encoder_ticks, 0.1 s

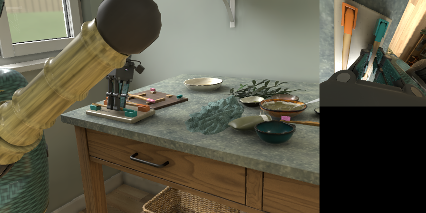R joints 134 38 74 126 -42 -92 -42, 438 -77 46, -24 -14 -96, -81 -51 28, 13. Torso joints 333. Camera 227 -1086 327, 32 90 -28, 93 -35 -6
3578,2475,2895,3479,1573,999,1569,13,333

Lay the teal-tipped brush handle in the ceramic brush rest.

3590,2497,2903,3504,1535,1040,1575,0,333
